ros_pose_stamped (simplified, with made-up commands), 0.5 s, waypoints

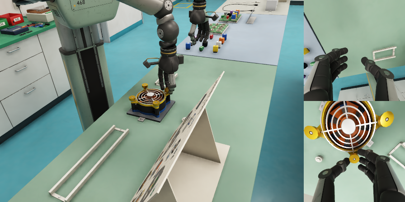R 504 84 79, -4 1 -100, -90 43 4, 20, tips 0 -20 145, 23 17 147, 0 18 147, -23 16 147. L 370 395 162, -1 -2 -100, 10 -99 2, 34, tips 0 27 145, 23 -25 147, 0 -25 147, -23 -25 146. Base. Camera 1149 -475 573, -68 49 -54, 62 78 -8
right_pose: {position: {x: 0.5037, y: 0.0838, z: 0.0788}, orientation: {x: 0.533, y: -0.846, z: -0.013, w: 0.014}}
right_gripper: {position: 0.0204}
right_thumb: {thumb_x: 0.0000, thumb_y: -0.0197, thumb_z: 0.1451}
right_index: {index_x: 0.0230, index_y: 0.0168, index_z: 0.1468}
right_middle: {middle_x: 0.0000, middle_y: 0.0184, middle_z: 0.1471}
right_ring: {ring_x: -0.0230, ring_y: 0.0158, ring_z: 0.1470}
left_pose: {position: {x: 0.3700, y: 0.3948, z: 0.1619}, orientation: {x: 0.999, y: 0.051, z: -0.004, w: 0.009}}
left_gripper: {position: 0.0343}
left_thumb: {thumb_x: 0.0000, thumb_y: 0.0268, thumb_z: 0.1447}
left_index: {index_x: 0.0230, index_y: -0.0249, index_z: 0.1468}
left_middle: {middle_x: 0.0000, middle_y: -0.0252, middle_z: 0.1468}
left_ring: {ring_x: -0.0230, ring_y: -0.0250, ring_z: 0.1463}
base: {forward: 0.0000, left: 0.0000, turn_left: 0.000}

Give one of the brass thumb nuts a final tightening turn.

right_pose: {position: {x: 0.5061, y: 0.0815, z: 0.0782}, orientation: {x: 0.285, y: -0.958, z: -0.016, w: 0.009}}
right_gripper: {position: 0.0005}
right_thumb: {thumb_x: 0.0000, thumb_y: -0.0012, thumb_z: 0.1374}
right_index: {index_x: 0.0230, index_y: 0.0065, index_z: 0.1433}
right_middle: {middle_x: 0.0000, middle_y: 0.0065, middle_z: 0.1436}
right_ring: {ring_x: -0.0230, ring_y: 0.0050, ring_z: 0.1434}
left_pose: {position: {x: 0.3702, y: 0.3946, z: 0.1619}, orientation: {x: 0.999, y: 0.051, z: -0.004, w: 0.008}}
left_gripper: {position: 0.0338}
left_thumb: {thumb_x: 0.0000, thumb_y: 0.0264, thumb_z: 0.1446}
left_index: {index_x: 0.0230, index_y: -0.0243, index_z: 0.1460}
left_middle: {middle_x: 0.0000, middle_y: -0.0250, middle_z: 0.1468}
left_ring: {ring_x: -0.0230, ring_y: -0.0253, ring_z: 0.1463}
base: {forward: 0.0001, left: 0.0001, turn_left: 0.000}
